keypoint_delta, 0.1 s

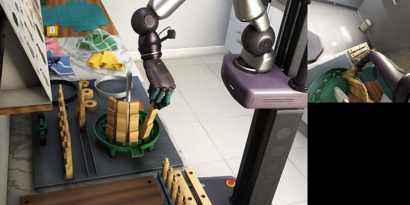R 48 587 908, -20 98 5, 69 18 -70, 3, tips 13 37 124, 21 54 126, 7 55 125, -9 40 62, -21 38 55. Base. Camera 791, 4 54 84, 100 -7 0

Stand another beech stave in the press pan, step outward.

R461501506539508492534501498t505529487i498484493m498488493r500500501l500500500
